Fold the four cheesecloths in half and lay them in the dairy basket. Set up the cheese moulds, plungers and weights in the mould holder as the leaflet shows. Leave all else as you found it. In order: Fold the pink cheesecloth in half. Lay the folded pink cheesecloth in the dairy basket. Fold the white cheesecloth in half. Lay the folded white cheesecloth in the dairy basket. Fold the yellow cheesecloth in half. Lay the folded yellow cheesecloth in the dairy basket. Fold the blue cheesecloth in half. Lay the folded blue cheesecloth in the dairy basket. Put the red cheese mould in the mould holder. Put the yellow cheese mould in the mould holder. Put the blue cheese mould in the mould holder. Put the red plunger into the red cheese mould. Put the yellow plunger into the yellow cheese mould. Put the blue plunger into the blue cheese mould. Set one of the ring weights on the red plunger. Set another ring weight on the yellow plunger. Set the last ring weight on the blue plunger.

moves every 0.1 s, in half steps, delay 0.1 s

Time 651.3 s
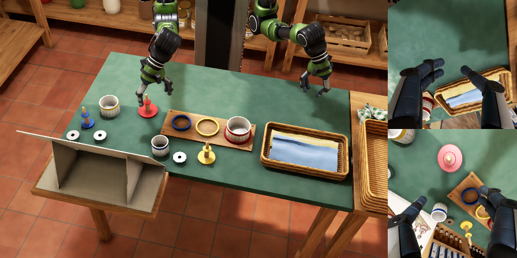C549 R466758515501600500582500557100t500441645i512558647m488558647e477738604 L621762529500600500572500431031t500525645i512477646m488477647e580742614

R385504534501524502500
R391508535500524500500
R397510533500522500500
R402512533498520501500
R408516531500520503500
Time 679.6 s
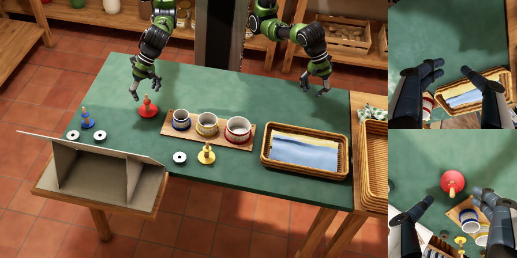C549 R459765529500600500574500568072t500455645i512544647m488544647e475741621 L621762529500600500572500431031t500525645i512477646m488477647e580742614

R498510501t500512500i500488500m500488500
R500512500t500512500i500488500m500488500
R499512498t500512500i500488500m500488500
R499512498t500511500i500488500m500488500
R497514500t500502500i500498500m500498500
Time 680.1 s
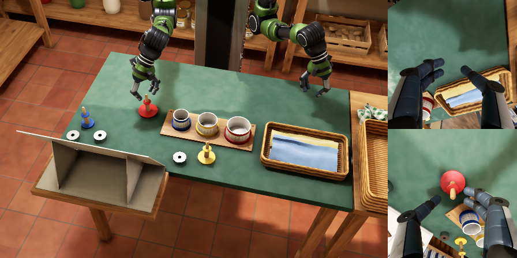C549 R459767528500600500574500568038t500472645i512528647m488527647e475741621 L621762529500600500572500431031t500525645i512477646m488477647e580742614

R498514501t500506498i500495498m500495498
R500512503t500501500i500499500m500499500
R500512503t500506499i500495499m500495499
R500512503t500509497i500492498m500493498
R500512503t500499500i500500501m500500501
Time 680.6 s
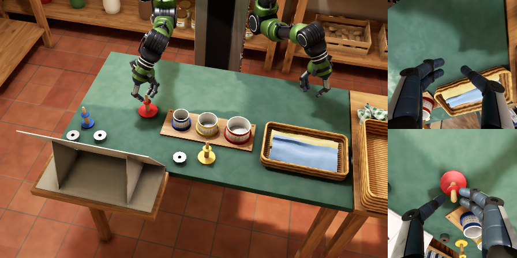C549 R458770528500600500574500568024t500480645i512521646m488520646e475742622 L621762529500600500572500431031t500525645i512477646m488477647e580742614

R500510503t500502500i500498500m500498500
R501510502t500495502i500503501m500503501
R501508502t500502500i500498499m500498499
R501506502t500497502i500501501m500501501
Rt500498501
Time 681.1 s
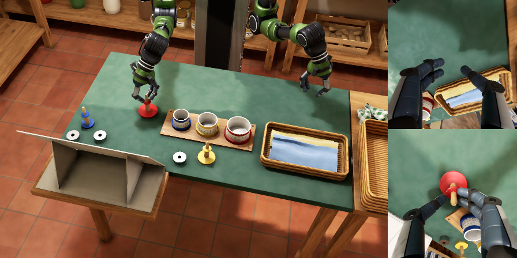C549 R458772528500600500574500568019t500482644i512518646m488518646e475742623 L621762529500600500572500431031t500525645i512477646m488477647e580742614

R498502501
hold
hold
hold
Rt500504500i500495500m500495500
Rt500505500
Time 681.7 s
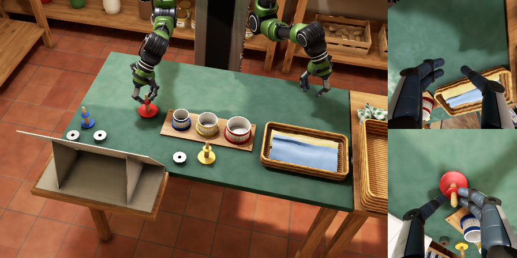C549 R458773528500600500574500568022t500480645i512519647m488519647e475742623 L621762529500600500572500431031t500525645i512477646m488477647e580742614

Rt500505500i500494500m500494500
Rt500505500i500494500m500494500
Rt500505500i500494500m500494500
Rt500505500i500494500m500494500
Rt500505500i500494500m500494500
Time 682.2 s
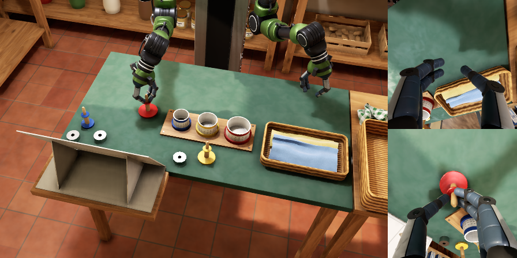C549 R458773528500600500574500568007t500487645i512511647m488511647e475742623 L621762529500600500572500431031t500525645i512477646m488477647e580742614

Rt500503500i500494499m500494499
Rt500503498i500497498m500497498
Rt500504498i500497498m500497498
Ri500497498
hold
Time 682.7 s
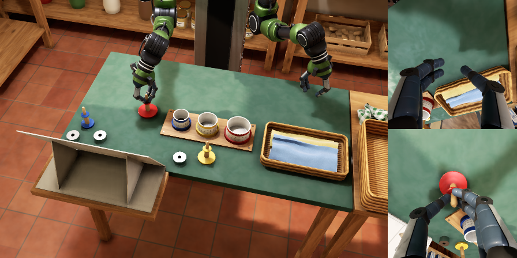C549 R458773528500600500574500568001t500490645i512508647m488508647e475742623 L621762529500600500572500431031t500525645i512477646m488477647e580742614

hold
R500492503
R500486503
R501480502
R501476502
R501474502
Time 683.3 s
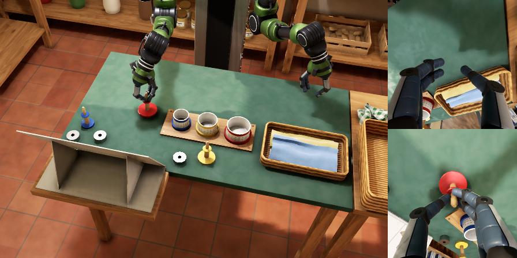C549 R458771528500600500574500568001t500490645i512508647m488508647e475742622 L621762529500600500572500431031t500525645i512477646m488477647e580742614

R500474503
R500474503
R500474503
R500474503
R500478500
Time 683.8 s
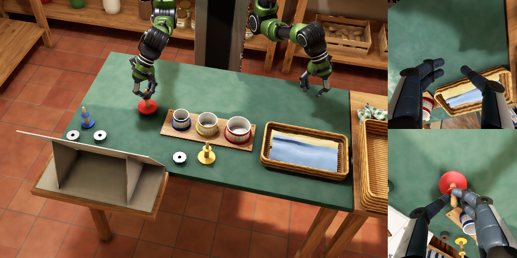C549 R458767528500600500574500568001t500490645i512508647m488508647e475741621 L621762529500600500572500431031t500525645i512477646m488477647e580742614

hold
hold
R500496503
hold
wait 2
R501490502
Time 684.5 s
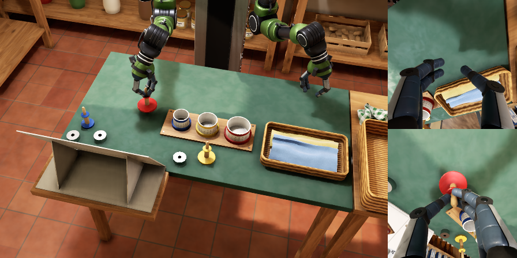C549 R458764528500600500574500568001t500490645i512508647m488508647e475741620 L621762529500600500572500431031t500525645i512477646m488477647e580742614

R503480500500498500500
R505472496
R508466497500496500500
R509464496
R514460492500496500500
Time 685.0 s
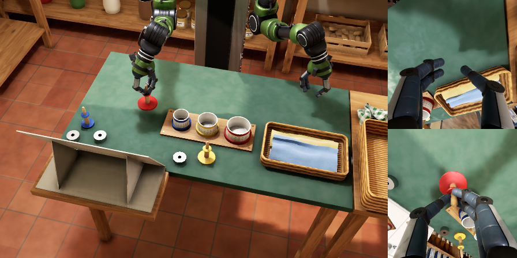C549 R459760527500600500573500569001t500490645i512508647m488508647e475741618 L621762529500600500572500431031t500525645i512477646m488477647e580742614

R522462489500494500500
R529466486502494499500
R540472483502492499500
R546476481500492500500
R554482479500492500500
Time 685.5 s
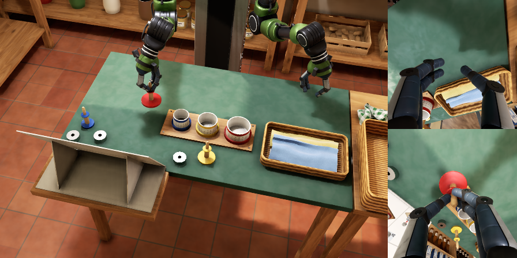C549 R463754525500600500570500571001t500490645i512508647m488508647e475740613 L621762529500600500572500431031t500525645i512477646m488477647e580742614

R560484477499492498500
R565486476499492498500
R569488475499490498500
R574488475500490500500
R578490474500490500500
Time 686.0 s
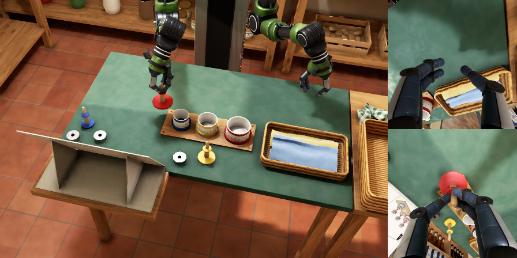C549 R475751520500600500566500575001t500490645i512508647m488508647e478739607 L621762529500600500572500431031t500525645i512477646m488477647e580742614

R581492471500492500500
R582494473500492500500
R584496472499492498500
R585496473499492498500
R585498473499492498500
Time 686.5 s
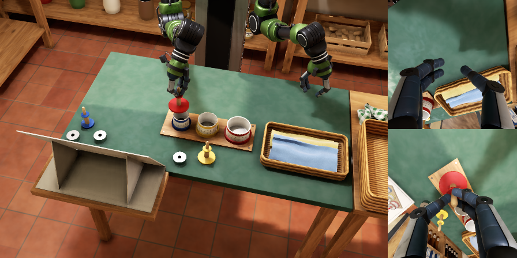C549 R492750514500600500561500579001t500490645i512508647m488508647e483737601 L621762529500600500572500431031t500525645i512477646m488477647e580742614

R585498473500492500500
R584498475500492500500
R584498475499492498500
R580498477499494498500
R579498478499494498500
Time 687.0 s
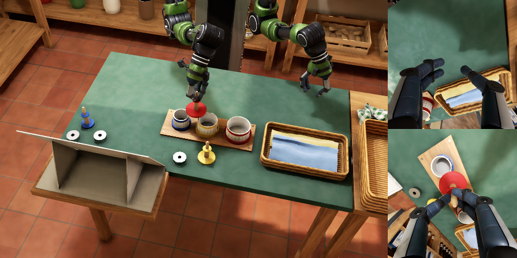C549 R509750508500600500557500582001t500490645i512508647m488508647e490733595 L621762529500600500572500431031t500525645i512477646m488477647e580742614

R574500479
R572500479500494500500
R568500481
R565498483499494498500
R562498483
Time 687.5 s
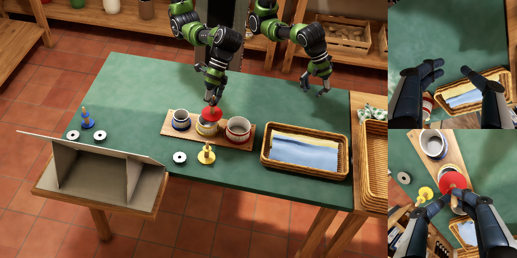C549 R524750504499600501554500584001t500490645i512508647m488508647e497729589 L621762529500600500572500431031t500525645i512477646m488477647e580742614

R559500485499494498500
R556500485
R552500486500496500500
R549500488500496500500
R544502489500496500500
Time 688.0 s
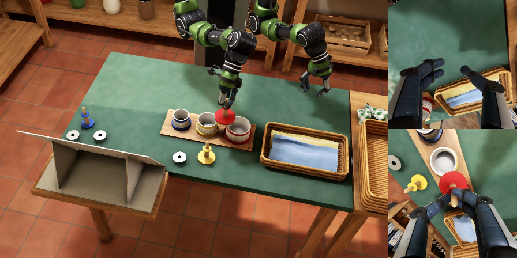C549 R535751500500600500551500586001t500490645i512508647m488508647e503725585 L621762529500600500572500431031t500525645i512477646m488477647e580742614

R540504490499496498500
R537508492499496498500
R532510493499496498500
R528512494
R524514495
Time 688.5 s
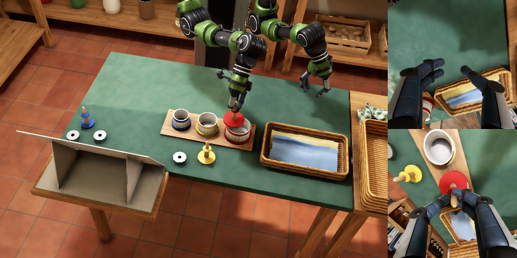C549 R543752498500600500549500587001t500490645i512508647m488508647e507722583 L621762529500600500572500431031t500525645i512477646m488477647e580742614

R522512496500498500500
R518510497500498500500
R516508498
hold
hold
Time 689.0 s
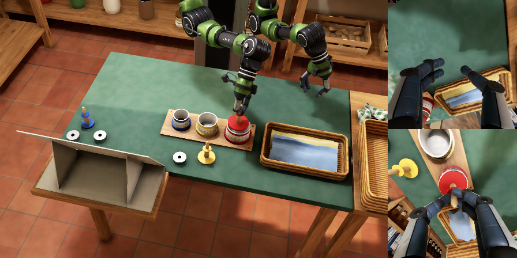C549 R547755496500600500548500588001t500490645i512508647m488508647e509720582 L621762529500600500572500431031t500525645i512477646m488477647e580742614

hold
hold
R500502503
R498508501
R500512503
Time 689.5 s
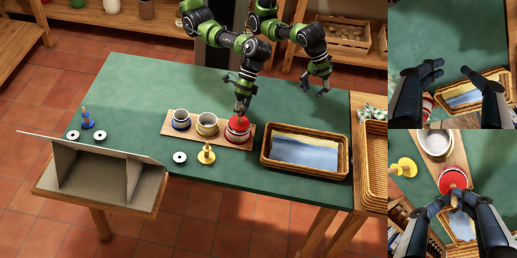C549 R548755496500600500548500588001t500490645i512508647m488508647e509720582 L621762529500600500572500431031t500525645i512477646m488477647e580742614

R497514502
R498516504
R497520502
R500522503
R500522503
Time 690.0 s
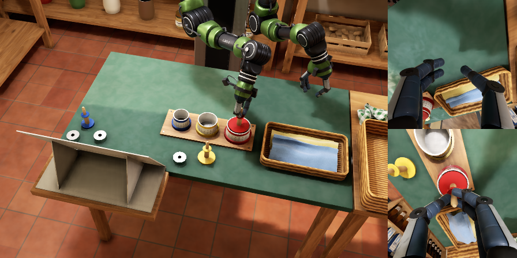C549 R548759496500600500548500588001t500490645i512508647m488508647e509721582 L621762529500600500572500431031t500525645i512477646m488477647e580742614

R500522503
R498522501
R498522501
R498522501
R498522504
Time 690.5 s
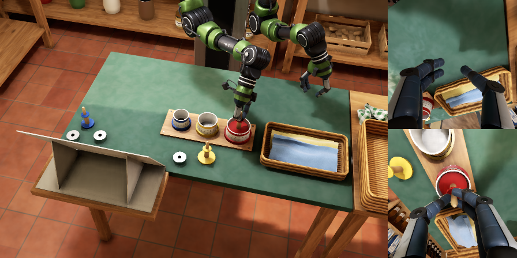C549 R548763496500600500548500588001t500490645i512508647m488508647e508721583 L621762529500600500572500431031t500525645i512477646m488477647e580742614

R498522504
R498520504
R500518503
R498516501
R498514501
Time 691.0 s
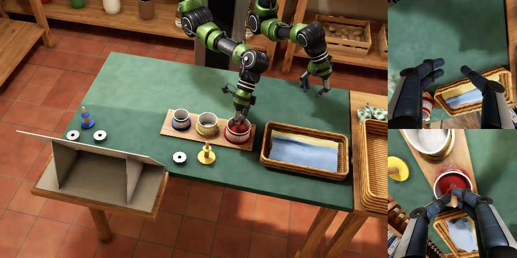C549 R548768497500600500548500588001t500490645i512508647m488508647e508722583 L621762529500600500572500431031t500525645i512477646m488477647e580742614

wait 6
R498500504
hold
hold
Rt500502499i500499499m500499499
Rt500496500i500505500m500505500
Rt500490500i500511500m500511500
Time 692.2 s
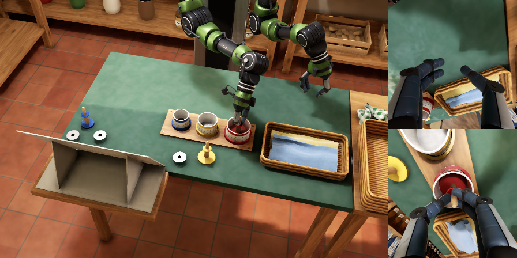C549 R548770496500600500548500588001t500490645i512508647m488508647e508722583 L621762529500600500572500431031t500525645i512477646m488477647e580742614

R498500501t500489500i500512500m500513500
Ri500510500
Ri500505500
Rm500502500
hold
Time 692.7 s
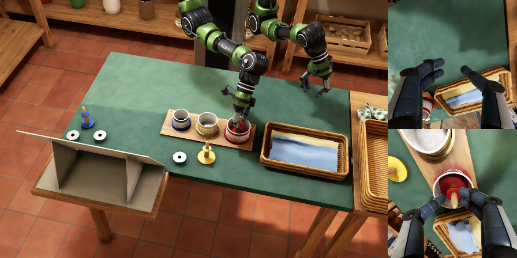C549 R548770496500600500548500588026t500478645i512521646m488521646e508722583 L621762529500600500572500431031t500525645i512477646m488477647e580742614

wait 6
R500488503
R500478503
R500464503
R498458501
R494452499
R488450494
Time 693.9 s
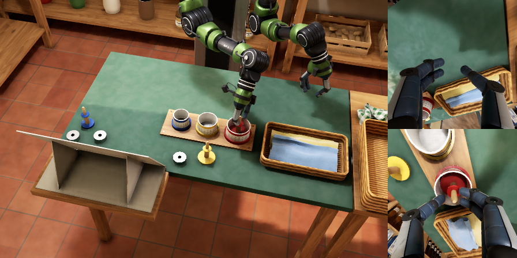C549 R548766496500600500548500588026t500478645i512521646m488521646e508721583 L621762529500600500572500431031t500525645i512477646m488477647e580742614

R474454482500502500500
R460462470500504500500
R446472458500504500500
R437480450500506500500
R431486445500506500500
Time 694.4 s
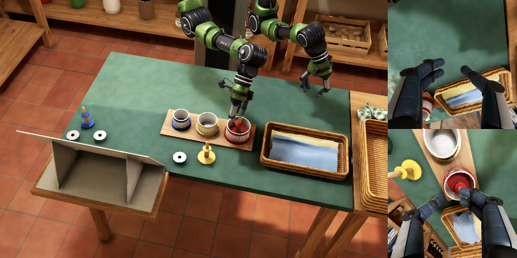C549 R543758492500600500549500587026t500478645i512521646m488521646e507720580 L621762529500600500572500431031t500525645i512477646m488477647e580742614

R427492440500506500500
R427498440500506500500
R428504441498506501500
R432508443
R437514447498504501500
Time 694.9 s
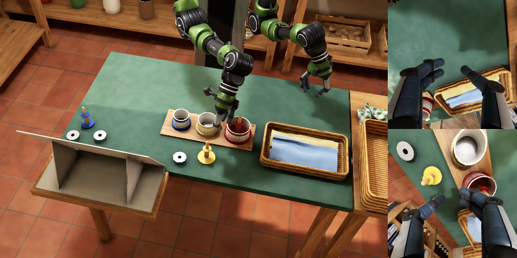C549 R531757482500600501552499585026t500478645i512521646m488521646e503716573 L621762529500600500572500431031t500525645i512477646m488477647e580742614

R444520452499504498500
R450524457
R463534471
R474540482
R484546492
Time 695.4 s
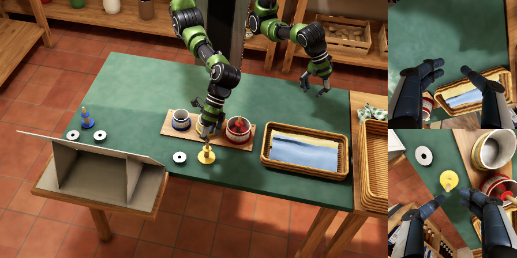C549 R519761471500600501555499584026t500478645i512521646m488521646e499712567 L621762529500600500572500431031t500525645i512477646m488477647e580742614

R490544497
R496540501
R497534502
R500528503
R500524503
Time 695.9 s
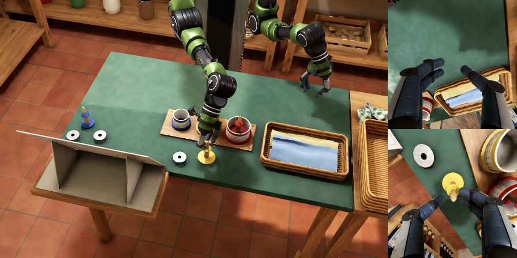C549 R517769469500600500555500584026t500478645i512521646m488521646e498711566 L621762529500600500572500431031t500525645i512477646m488477647e580742614

hold
hold
hold
hold
Rt500504500i500495500m500495500
hold
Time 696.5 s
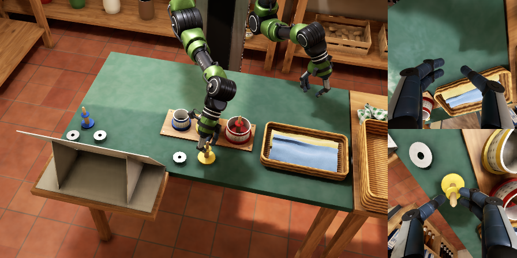C549 R517773469500600500555500584026t500478645i512521646m488521646e498711566 L621762529500600500572500431031t500525645i512477646m488477647e580742614

Rt500504500
Rt500504500i500495500m500495500
Rt500504500i500495500m500495500
Rt500504500i500495500m500495500
Rt500504500i500495500m500495500
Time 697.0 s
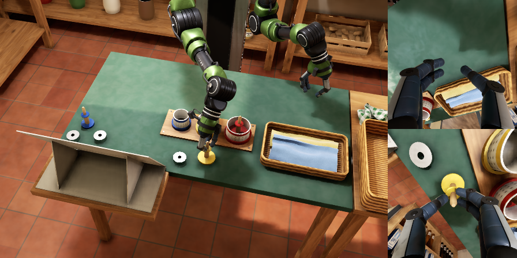C549 R517773469500600500555500584013t500484645i512514647m488514647e498711566 L621762529500600500572500431031t500525645i512477646m488477647e580742614

Rt500504500i500495500m500495500
Rt500504500i500495500m500495500
Rt500499500i500495500m500495500
Rt500501500i500499500m500499500
Rt500505498i500497498m500498499
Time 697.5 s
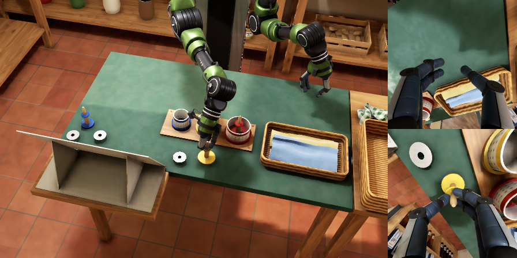C549 R517773469500600500555500584003t500488646i512509647m488508647e498711566 L621762529500600500572500431031t500525645i512477646m488477647e580742614

Rm500499499
Rt500506498i500496498m500498499
Rt500504499
Rt500503499i500497499
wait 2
R498490504
R498482504
